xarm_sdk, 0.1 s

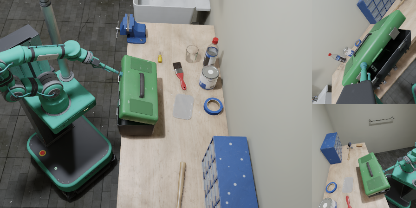R 272 334 217, 61 56 -56, 23 -80 -55, 0. Camera 1127 -371 1641, -35 42 -84, 70 71 6
arm.set_servo_cartesian([271.9, 334.2, 216.6, -135.8, -38.1, -15.0])
arm.set_gripper_position(0)

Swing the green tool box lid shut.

arm.set_servo_cartesian([262.9, 325.0, 190.6, -131.0, -39.8, -18.0])
